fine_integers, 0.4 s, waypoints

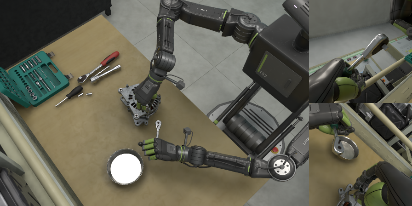R 523 -269 901, 1 -1 -100, 100 7 1, 2, tips 15 39 123, 24 56 125, 6 56 125, -10 40 58, -21 40 53. L 665 -146 913, 74 -58 -34, -22 28 -94, 0, tips 26 -67 106, 21 -44 62, 5 -40 64, -10 -36 59, -18 -33 50. Camera 855 181 1968, -30 -37 -88, -76 65 -1
52281,-26911,90143,21335,22895,-55,227,1545,3857,12339,2377,5580,12511,604,5587,12458,-950,4022,5832,-2122,4004,5285,66489,-14602,91291,-8805,20196,-13600,0,2618,-6668,10626,2101,-4446,6243,522,-3993,6356,-1026,-3588,5888,-1784,-3344,5043

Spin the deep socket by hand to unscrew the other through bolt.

52458,-27030,90115,12165,28810,-1,0,1588,4746,12056,2234,5045,12333,602,5176,12247,-1050,4122,5632,-2115,4080,5144,66523,-14572,91325,-8822,20215,-13587,0,2703,-8385,9109,2006,-3977,6127,527,-4019,6301,-1152,-3806,5724,-1596,-3641,4921
